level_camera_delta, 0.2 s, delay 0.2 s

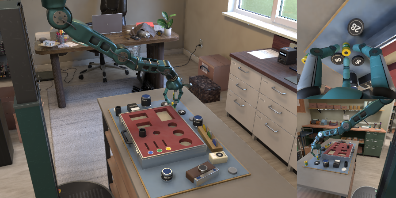R 138 827 1590, 0 100 -1, -79 0 -61, 40, tips 0 -28 153, 24 14 152, -24 14 153. Base. Camera 885, -1 45 89, 100 1 0

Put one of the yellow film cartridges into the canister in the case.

R501501500500500500494t500506500i496498500m504497500 B500500500
